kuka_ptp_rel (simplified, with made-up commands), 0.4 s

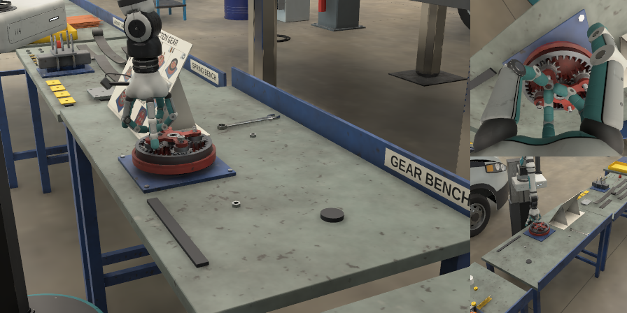R joints 2 39 127 1 14 -43, 451 -10 104, 0 0 -100, 76 66 0, 14, tips 0 -15 132, 90 -29 145, 9 13 132, -9 12 132, -100 -33 140. Torso joints 864. Base. Camera 903 -1338 584, -17 91 -37, 98 18 -2

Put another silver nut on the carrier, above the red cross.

PTP_REL {A1 -0.04, A2 1.36, A3 -0.49, A4 0.05, A5 -0.88, A6 -0.02}
GRIP(0.6)
